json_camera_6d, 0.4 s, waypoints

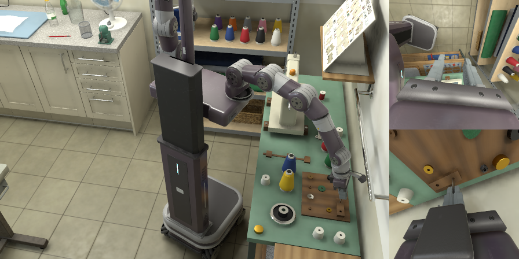R 632 280 1658, 27 79 55, 47 -61 64, 4. L -25 -518 2054, 9 64 76, 37 -73 57, 44. Base. Camera 1418, -4 -74 -67
{"right": {"position": [0.632, 0.280, 1.658], "rotation": [-0.839, -0.085, 0.537, 0.470, -0.608, 0.639], "gripper": 0.004}, "left": {"position": [-0.025, -0.518, 2.054], "rotation": [-0.925, -0.232, 0.301, 0.370, -0.732, 0.572], "gripper": 0.044}, "base": [0.000, 0.000, 0.000]}

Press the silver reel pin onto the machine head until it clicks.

{"right": {"position": [0.631, 0.258, 1.639], "rotation": [-0.840, -0.086, 0.536, 0.470, -0.609, 0.639], "gripper": 0.000}, "left": {"position": [-0.025, -0.518, 2.054], "rotation": [-0.925, -0.232, 0.302, 0.370, -0.731, 0.573], "gripper": 0.044}, "base": [0.000, 0.000, 0.000]}
